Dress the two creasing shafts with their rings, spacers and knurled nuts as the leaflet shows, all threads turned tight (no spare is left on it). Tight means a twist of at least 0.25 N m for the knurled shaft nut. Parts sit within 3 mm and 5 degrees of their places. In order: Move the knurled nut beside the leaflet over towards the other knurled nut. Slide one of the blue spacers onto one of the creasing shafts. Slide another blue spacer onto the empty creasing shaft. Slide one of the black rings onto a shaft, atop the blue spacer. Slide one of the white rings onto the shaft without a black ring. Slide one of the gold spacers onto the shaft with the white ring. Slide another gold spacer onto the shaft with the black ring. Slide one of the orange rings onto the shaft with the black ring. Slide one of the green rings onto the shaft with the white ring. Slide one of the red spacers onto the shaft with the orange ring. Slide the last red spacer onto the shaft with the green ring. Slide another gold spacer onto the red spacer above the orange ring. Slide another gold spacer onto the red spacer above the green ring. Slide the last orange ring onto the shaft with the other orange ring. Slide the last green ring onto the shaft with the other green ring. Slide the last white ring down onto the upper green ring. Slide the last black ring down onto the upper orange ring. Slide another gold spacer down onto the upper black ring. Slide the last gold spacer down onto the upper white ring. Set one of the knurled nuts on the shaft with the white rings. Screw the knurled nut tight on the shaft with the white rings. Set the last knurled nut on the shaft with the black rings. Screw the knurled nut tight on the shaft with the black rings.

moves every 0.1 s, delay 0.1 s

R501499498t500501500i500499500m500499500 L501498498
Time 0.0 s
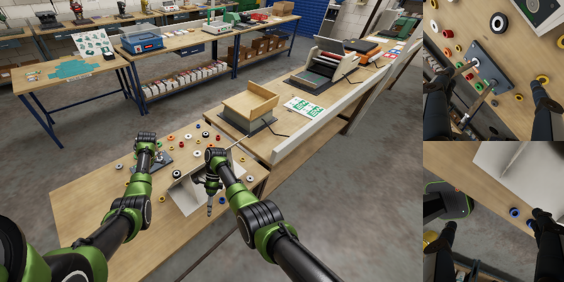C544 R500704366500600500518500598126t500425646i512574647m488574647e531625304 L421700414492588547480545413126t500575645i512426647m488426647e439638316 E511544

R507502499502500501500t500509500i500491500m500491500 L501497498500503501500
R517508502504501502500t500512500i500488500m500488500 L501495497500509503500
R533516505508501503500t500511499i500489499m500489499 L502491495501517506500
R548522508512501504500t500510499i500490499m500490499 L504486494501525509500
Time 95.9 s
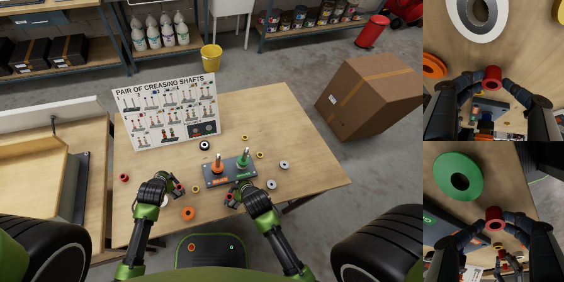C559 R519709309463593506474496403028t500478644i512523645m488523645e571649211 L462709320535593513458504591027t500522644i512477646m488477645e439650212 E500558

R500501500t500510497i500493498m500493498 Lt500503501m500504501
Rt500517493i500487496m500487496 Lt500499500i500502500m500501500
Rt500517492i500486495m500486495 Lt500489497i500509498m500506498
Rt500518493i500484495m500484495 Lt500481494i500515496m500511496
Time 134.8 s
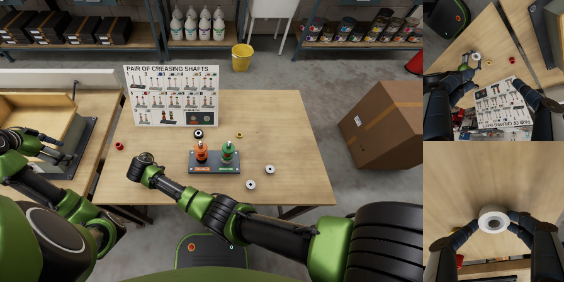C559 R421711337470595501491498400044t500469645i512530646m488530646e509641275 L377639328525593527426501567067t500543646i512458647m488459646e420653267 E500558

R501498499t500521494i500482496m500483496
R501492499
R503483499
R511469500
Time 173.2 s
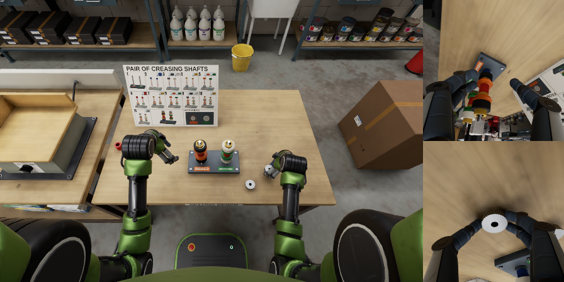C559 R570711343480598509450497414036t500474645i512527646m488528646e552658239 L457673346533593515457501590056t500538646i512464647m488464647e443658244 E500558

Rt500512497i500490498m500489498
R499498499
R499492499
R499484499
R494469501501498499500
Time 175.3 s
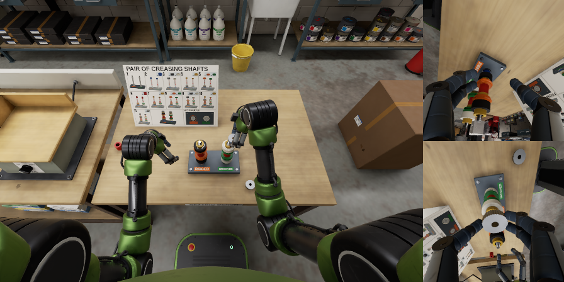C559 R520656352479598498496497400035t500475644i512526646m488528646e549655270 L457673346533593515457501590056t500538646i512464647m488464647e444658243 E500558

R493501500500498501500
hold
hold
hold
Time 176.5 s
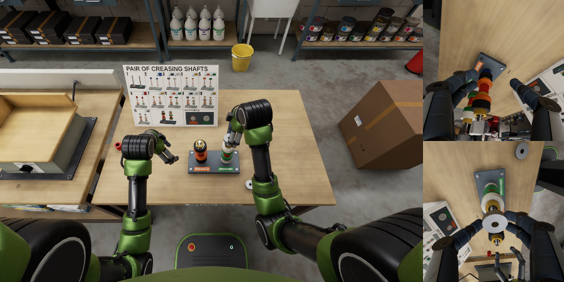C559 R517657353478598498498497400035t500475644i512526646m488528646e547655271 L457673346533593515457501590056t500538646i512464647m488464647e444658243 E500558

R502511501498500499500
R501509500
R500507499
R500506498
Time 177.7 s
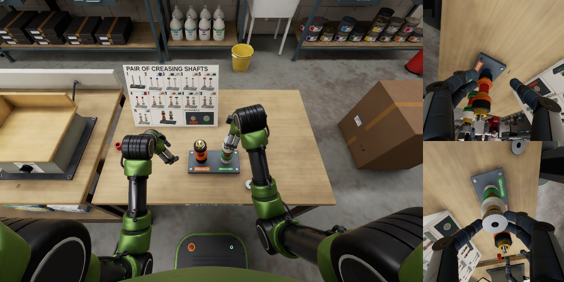C559 R518663353479598500479496402035t500475644i512526646m488527646e548656268 L457673346533593515457501590056t500538646i512464647m488464647e444658243 E500558

R501500498500521500500
R501500498500519500500
R500500498500512500500
hold
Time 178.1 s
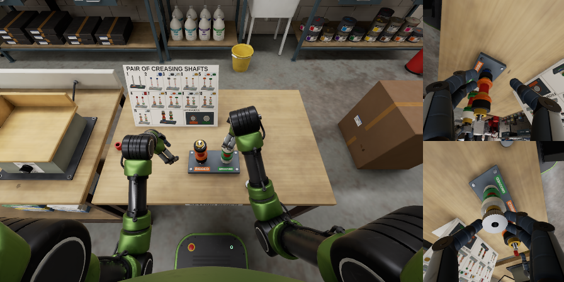C559 R518663353479598505456495410035t500475644i512526646m488527646e547656267 L457673346533593515457501590056t500538646i512464647m488464647e444658243 E500558

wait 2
R500501499t500513496i500489497m500487496
Rt500505499i500496499m500496499
Rt500499500i500501500m500501500
Rt500498500i500502500m500502500
Rt500497500i500503500m500503500
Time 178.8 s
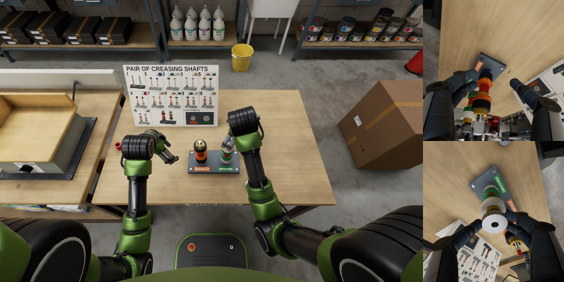C559 R518663353479598506454495411038t500473644i512528646m488529646e547656268 L457673346533593515457501590056t500538646i512464647m488464647e444658243 E500558

Rt500496500i500504500m500504500
Rt500487500i500512500m500511500
Rt500483501i500516500m500515500
Rt500486501
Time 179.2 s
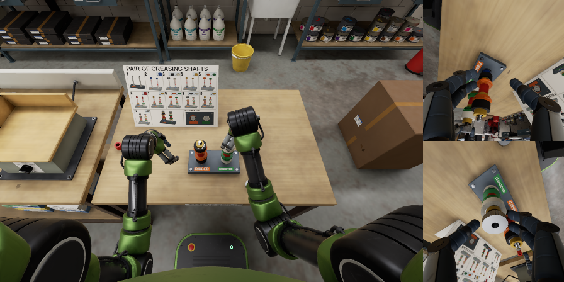C559 R518663353479598506454495411055t500464645i512536646m488536646e547656267 L457673346533593515457501590056t500538646i512464647m488464647e444658243 E500558

Rm500507500
Rt500497500i500503500
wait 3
R501498499
R501492499
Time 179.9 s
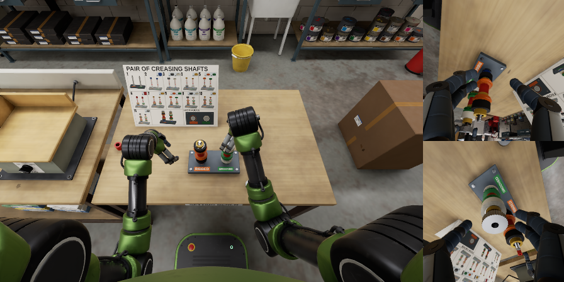C559 R518663353479598506454495411075t500453645i512546646m488546646e547656267 L457673346533593515457501590056t500538646i512464647m488464647e444658243 E500558

R500487498501500499500
R499486496504500496500
R497490494508499492500
R496497491512498489500
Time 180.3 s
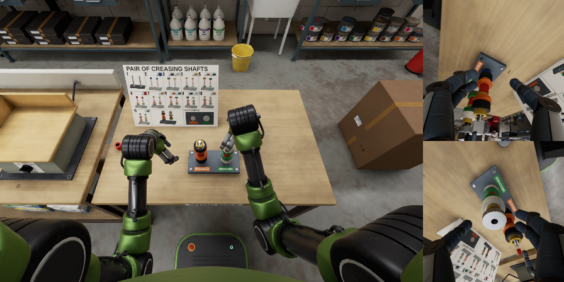C559 R518660353481598507454497411075t500453645i512546646m488546646e546655268 L457673346533593515457501590056t500538646i512464647m488464647e444658243 E500558

R495502490515498487500
R496505489516498486500
R496506490516498485500
R496507490516498485500
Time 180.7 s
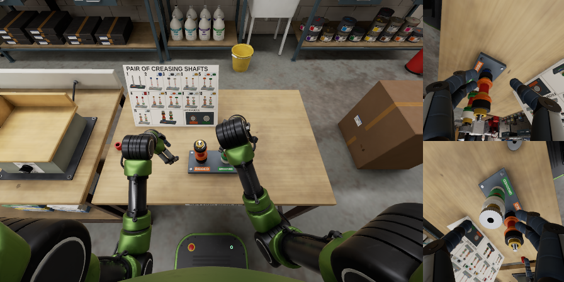C559 R517660351494597522457518412075t500453645i512546646m488546646e547657261 L457673346533593515457501590056t500538646i512464647m488464647e444658243 E500558

R495507490516497485500
R495507490515497486500
R496507491514497487500
R498508493511498491500
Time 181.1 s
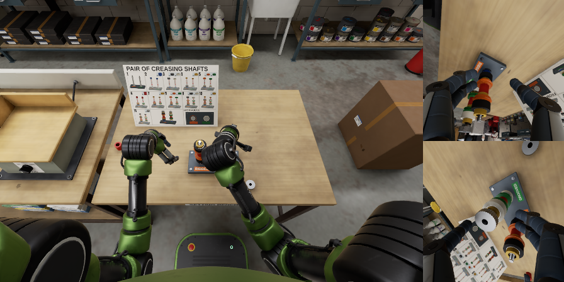C559 R515662348511591540465541416075t500453645i512546646m488546646e551658251 L457673346533593515457501590056t500538646i512464647m488464647e444658243 E500558

R499510495507499494500
R499512497
R500513498
R506510495
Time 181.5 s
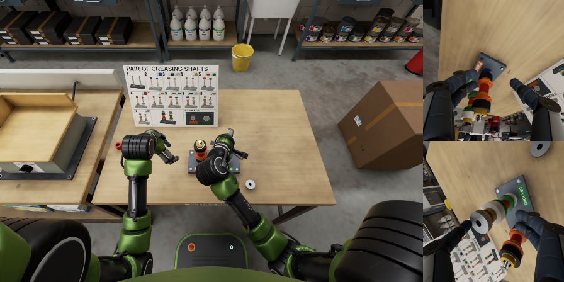C559 R515665347518585549470552420075t500453645i512546646m488546646e555658247 L457673346533593515457501590056t500538646i512464647m488464647e444658244 E500558

R511509489500500500500
R512507482
R508506478t500504501
R498505478t500507501
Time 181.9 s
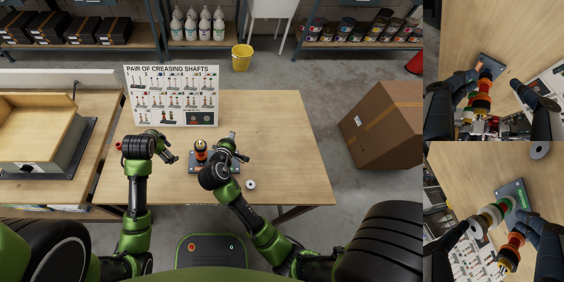C559 R517667344518584550471554421081t500447645i512546646m488546646e559658244 L457673346534593515457501590056t500538646i512464647m488464647e444658244 E500558

R487504481t500509501
R479503490t500512501
R475503500t500514501
R479504511t500515501
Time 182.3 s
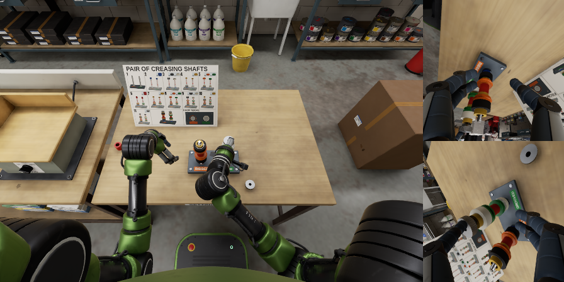C559 R514668338518584551470554421083t500445645i512546646m488546646e560658243 L457673346533593515457501590056t500538646i512464647m488464647e443658244 E500558

R485504519t500515501
R496505523t500515501
R506505524
R516506518t500512500
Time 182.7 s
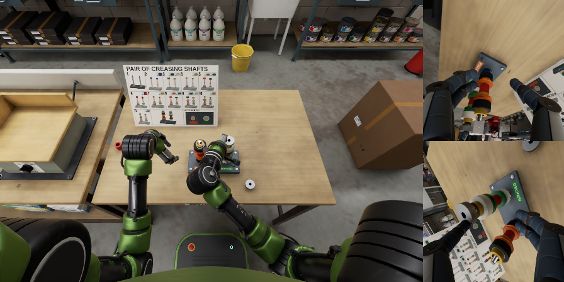C559 R509667344519584551470555422077t500451645i512546646m488546646e554658248 L457673346533593515457500590056t500538646i512464647m488464647e444658244 E500558

R523508510
R526508498t500508501
R525508488t500507501
R517508479t500507501
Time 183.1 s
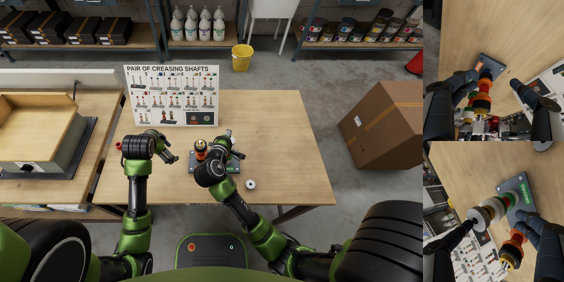C559 R515667348519584552471555422073t500455645i512546646m488546646e556658247 L457673346534593515457501590056t500538646i512464647m488464647e444658244 E500558

R508508475
R495507475
R486507480
R479506490t500513500
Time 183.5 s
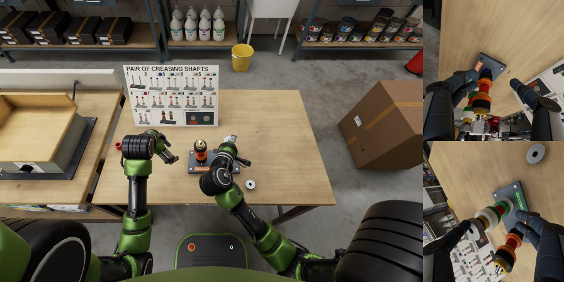C559 R517667341518584552471555421079t500450646i512546646m488546646e561658242 L457673346533593515457501590056t500538646i512464647m488464647e444658244 E500558

R476506501
R479506512t500514500
R485506520t500514500
R496506524t500514500
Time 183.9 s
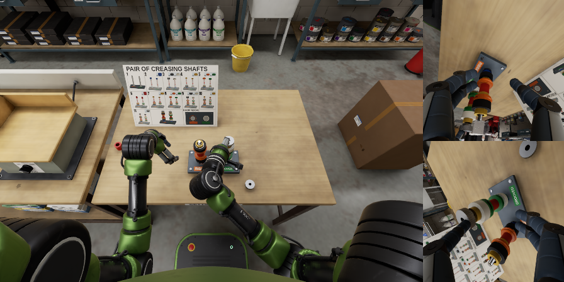C559 R510667340519584551470555422077t500451645i512546646m488546646e557658246 L457673346533593515457500590056t500538646i512464647m488464647e443658244 E500558

R507507523
R517507517
R524508509t500509501
R526509498t500507501
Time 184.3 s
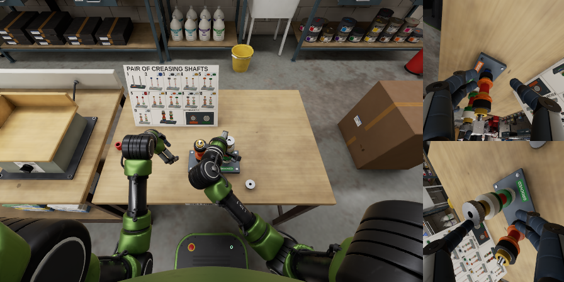C559 R511667347519584552470555422072t500457645i512546646m488546646e554658249 L457673346533593515457500590056t500538646i512464647m488464647e444658244 E500558

R525509488t500507501
R517508479t500507501
R508508474
R495507475
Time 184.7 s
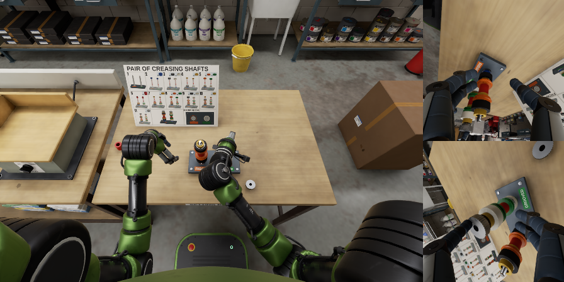C559 R517667345518584552471555421075t500453646i512546646m488546646e559658243 L457673346534593515457501590056t500538646i512464647m488464647e444658244 E500558

R485507480
R478506491
R476506501t500513500
R479506512t500514500
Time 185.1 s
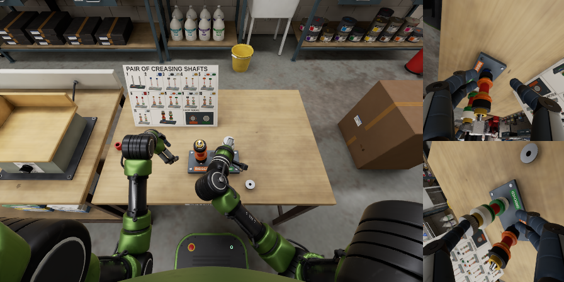C559 R513668338519584551471555422079t500450646i512546646m488546646e560658243 L457673346533593515457501590056t500538646i512464647m488464647e443658244 E500558

R486506520
R497506524
R507507524t500513500
R517507517t500511500
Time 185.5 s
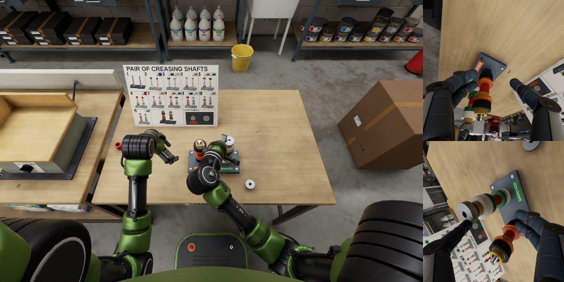C559 R509667344519584551470555422075t500454646i512546646m488546646e555658249 L457673346533593515457500590056t500538646i512464647m488464647e444658244 E500558

R524508509
R527509497t500507500
R525509487t500506500
R517508478
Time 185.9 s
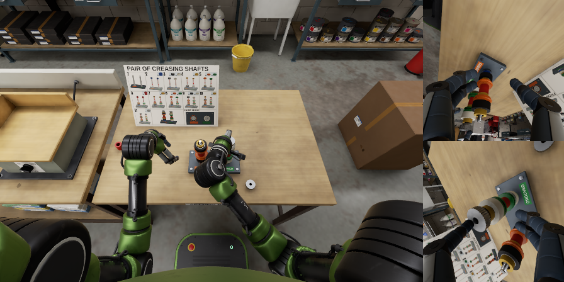C559 R515667348518584552471555422072t500456645i512546646m488546646e557658247 L457673346534593515457501590056t500538646i512464647m488464647e444658244 E500558

R507507474t500507501
R495507476
R485507481
R478506491t500512501
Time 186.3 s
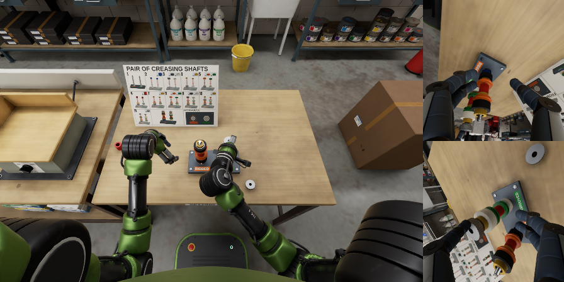C559 R517668341518584551471555421078t500450645i512546646m488546646e561658242 L457673346533593515457501590056t500538646i512464647m488464647e444658244 E500558

R475505501
R479505512t500514500
R486506520
R497506524t500513500
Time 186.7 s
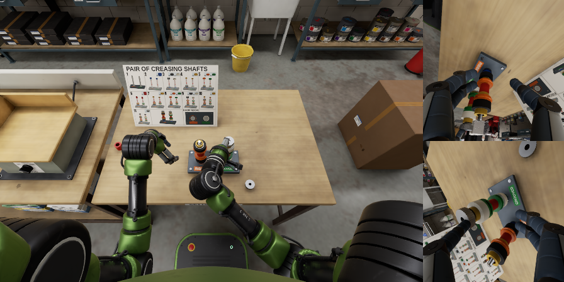C559 R510668340519584551470555422077t500451646i512546646m488546646e557658246 L457673346533593515457500590056t500538646i512464647m488464647e443658244 E500558

R508507523t500512500
R518507517
R524508509
R526508497t500507501
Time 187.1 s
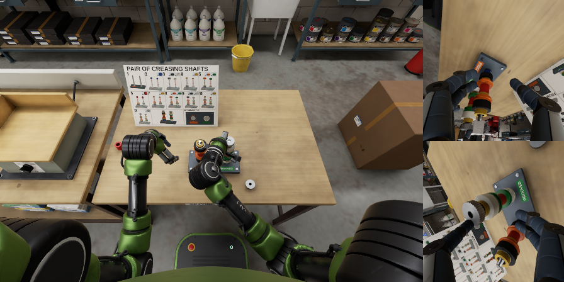C559 R511667347519584552470555422072t500457645i512546646m488546646e554658249 L457673346533593515457500590056t500538646i512464647m488464647e444658244 E500558

R524508487t500506501
R514508479
R504508477t500507501
R499507482
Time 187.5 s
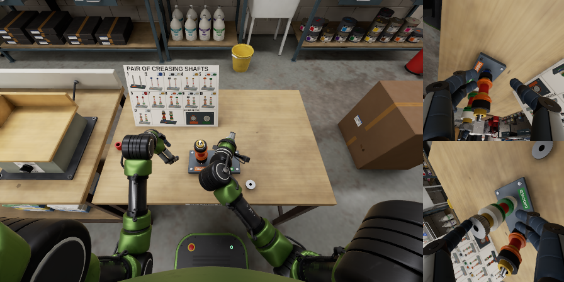C559 R517668345518584552471555421075t500453646i512546646m488546646e559658243 L457673346533593515457501590056t500538646i512464647m488464647e444658244 E500558

hold
Rt500513500
hold
Rt500514500
